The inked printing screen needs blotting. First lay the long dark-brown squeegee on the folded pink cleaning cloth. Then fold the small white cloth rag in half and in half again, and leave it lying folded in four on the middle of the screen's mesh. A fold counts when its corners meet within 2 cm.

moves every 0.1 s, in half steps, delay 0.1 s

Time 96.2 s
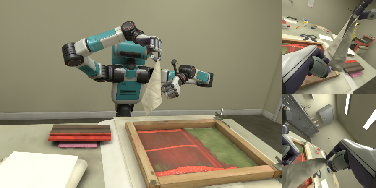C519 R522538475524576440577447463000t513544621i518555621m507533570r492528564l483531556e417549515 L529579482416553486484500599000t512460622i518453618m506464581r492472568l483470559e614580576

Lm501501496r500500496
Ll500499499
R502498501 Lm500501496r500500497
R502498501 Lm500501496r500500497
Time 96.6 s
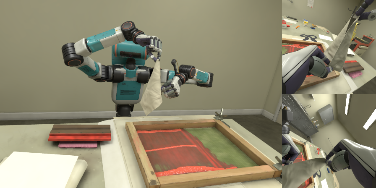C519 R522538475524576440577447463000t513544621i518555621m507533570r492528564l483531556e417550515 L529579482416553486484500599000t511459622i518453618m507464579r492472565l483469557e614580575

L502500501m500501496
Lm500501496r500499498
Lm500501496
Lm500501497
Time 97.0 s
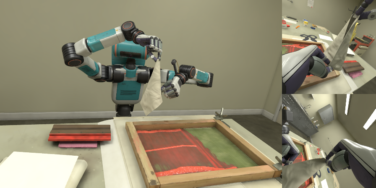C519 R522538475524576440577447463000t513544621i518555621m507533570r492528564l483531556e417549515 L529579482416553486484500599000t511459622i518453618m507465574r492471564l483469557e614580575

Lm500501498
Lm500502498
hold
Lm500501498
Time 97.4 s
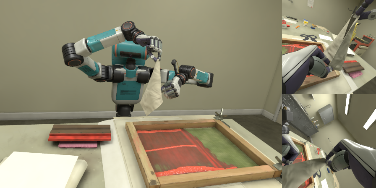C519 R522538475524576440577447463000t513544621i518555621m507533570r492528564l483531556e417550515 L529579482416553486484500599000t511459621i518453618m506466572r492471564l483469557e613580575

Lm500501498
hold
L502498501
R502498501
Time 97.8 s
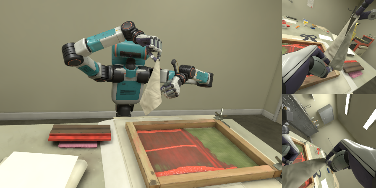C519 R522538475524576440577447463000t513544621i518555621m507533570r492528564l483531556e417549515 L529579482416553486484500599000t511459621i518453618m506467571r492471564l483469557e614580575

hold
hold
hold
hold
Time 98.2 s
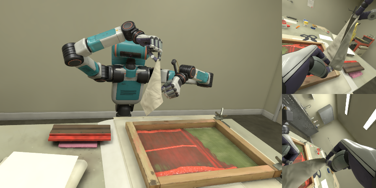C519 R522538475524576440577447464000t513544621i518555621m507533570r492528564l483531556e418549515 L529579482416553486484500599000t511459621i518453618m506467571r492471564l483469557e614580575

R497502497504502498500 L507498501502498494500
R497504492508504497500 L516498500503494487500
R499506489511504496500 L521498503504492483500
R500508487512502495500 L526496504506490481500
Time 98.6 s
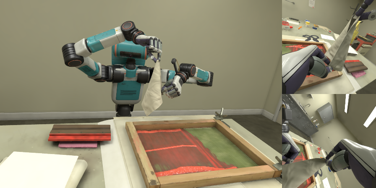C519 R522539474524579444575448459000t513544621i518555621m507533570r492528564l483531556e418550515 L532580482421560485480499598000t511458621i518453618m506467571r492471564l483469557e614578576

R499508486512504495500 L530494502505490478500
R499510486515504495500 L530492502507490477500
R502512486515504495500 L530492502508488475500
R500516482516506493500 L531494498508486472500
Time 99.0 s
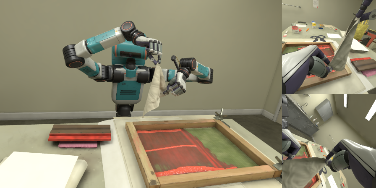C519 R522542471526584452572450452000t513544621i518555621m507533570r492528564l483531556e419552513 L540579483434573482471498596000t511458621i518453618m506467571r492471564l483469557e613573577

R500516482518506494500 L531492498508486472500
R502518483518506494500 L533490499508486472500
R504522483519506493500 L535488499509486471500
R504522483519506493500 L533486499509486468500e482460490
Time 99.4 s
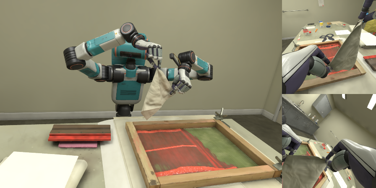C519 R523546467529589463567454441000t513544621i518555621m507533570r492528564l483531556e421554512 L548578482453586481461499592000t510458621i519453618m506467571r492471564l483469557e610567574

R504522483519506493500 L533486499509486468500e482460493
R507524485519504493500 L533486499508484470500
R509526484519504493500 L532486496508484470500
R507526485519506493500 L529484493509486471500
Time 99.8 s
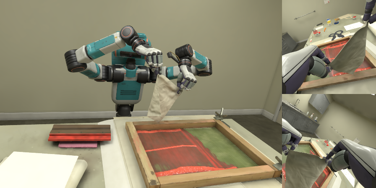C519 R524552463532591476562460433000t513544621i518555621m507533570r492528564l483531556e423557510 L556575481476596482451504587000t510457621i519453618m506467571r492471564l483469557e606559572

R507526485519506493500 L526482494509486471500
R510528488518506494500 L525484495508486470500
R510528488516506493500 L524484494509486471500
R512526489516504493500e505508497 L522484493508486472500i508534473
